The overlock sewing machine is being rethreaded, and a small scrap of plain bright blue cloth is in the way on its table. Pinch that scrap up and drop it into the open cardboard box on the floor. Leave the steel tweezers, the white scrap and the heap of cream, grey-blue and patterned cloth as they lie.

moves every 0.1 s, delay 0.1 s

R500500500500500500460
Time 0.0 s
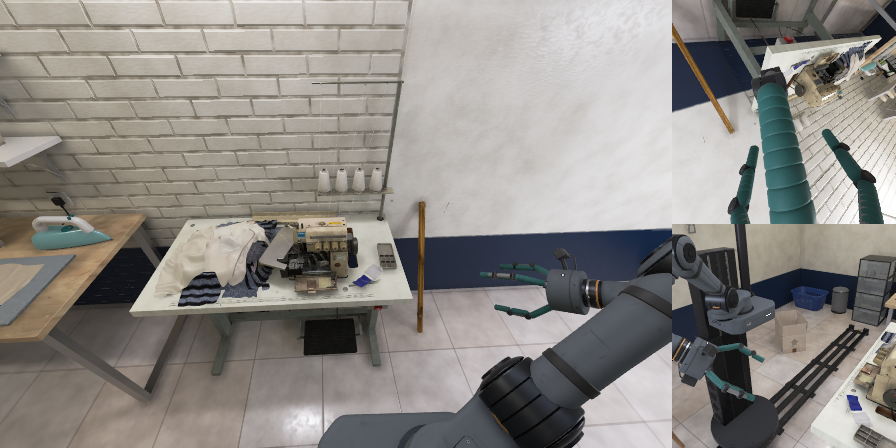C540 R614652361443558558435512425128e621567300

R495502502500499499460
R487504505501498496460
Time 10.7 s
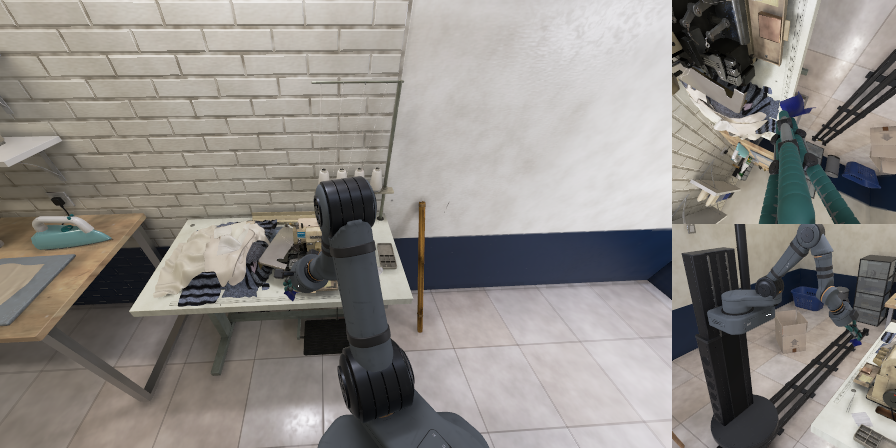C540 R459675376448578534565562457004e503562331

hold
hold
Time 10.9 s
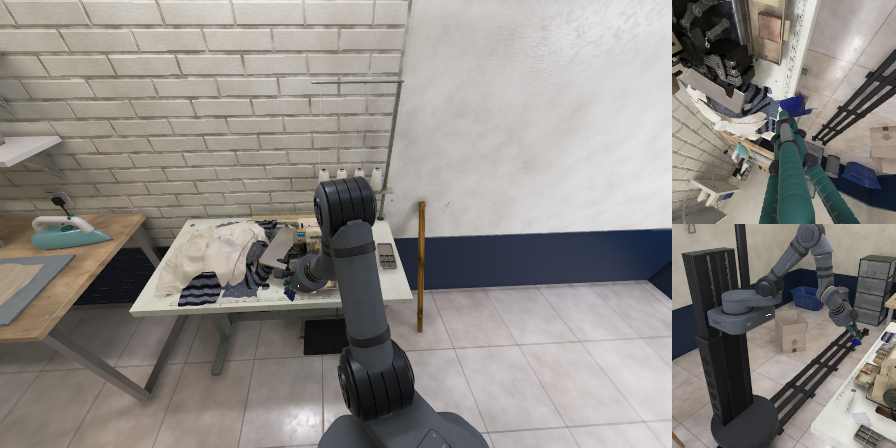C540 R459675376448578534565562457004e503562331

hold
hold
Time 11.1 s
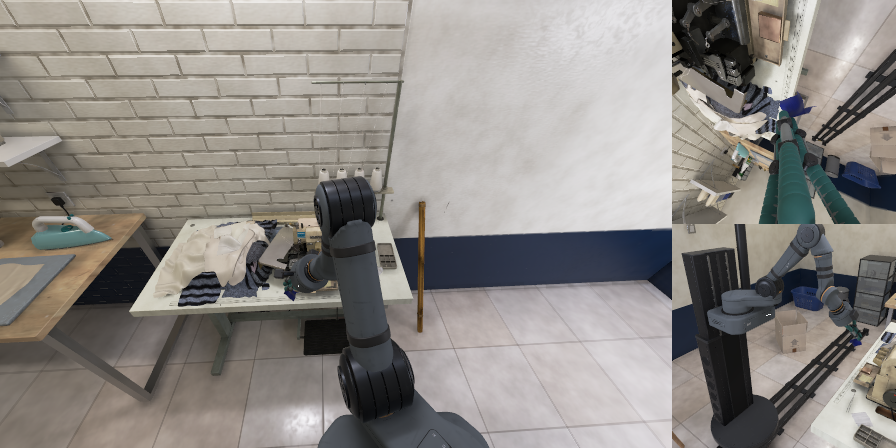C540 R459675376448578534565562457004e503562331

B500501502
B500503506
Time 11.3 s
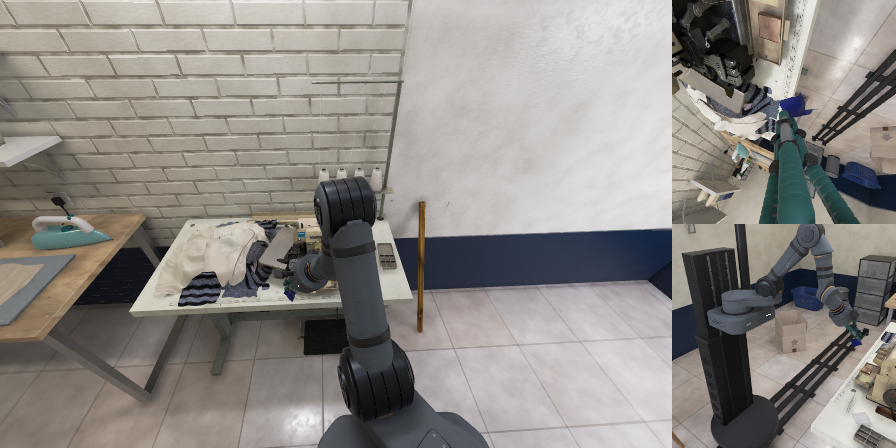C540 R459675376448578534565562457004e503562331

B500506512
B500510517
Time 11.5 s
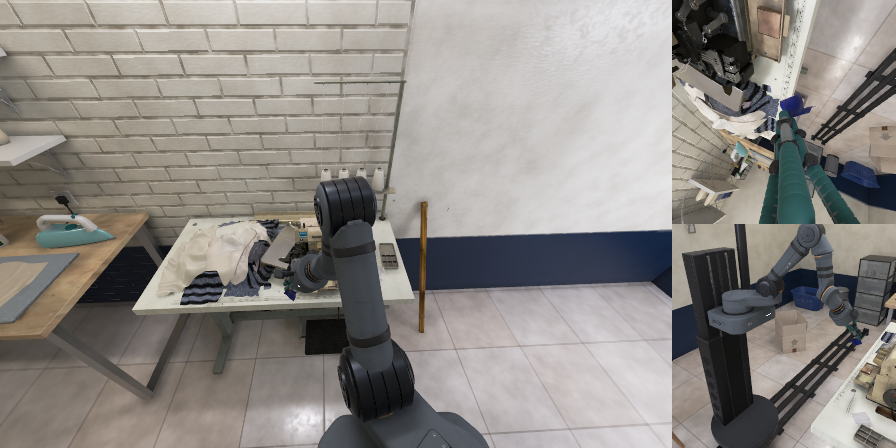C540 R459675376448578534565562457004e504562332

B500513521
B500515526
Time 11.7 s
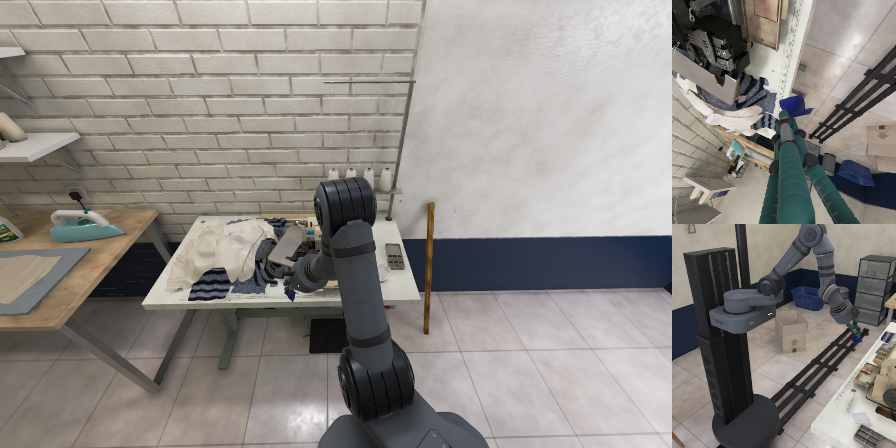C540 R459675376448578534565562457004e504562332

B500518531
B501522535
